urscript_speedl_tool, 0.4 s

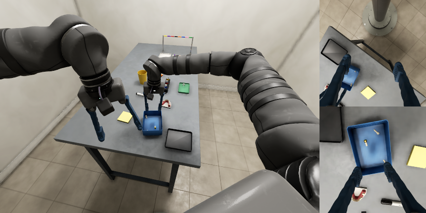R -36 520 524, -5 100 0, -100 -5 -3, 54. L -123 338 243, 12 99 -9, -95 9 -29, 103. Camera 630, 0 70 72, 100 0 0

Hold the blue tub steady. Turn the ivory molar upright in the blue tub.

speedl(in_tool([-0.001, 0.021, 0.052, -0.01, 0.00, 0.00]), a=5) # right
rq_move(173) # right
speedl(in_tool([-0.076, -0.043, 0.088, 0.22, 0.22, -0.55]), a=5) # left
rq_move(79) # left
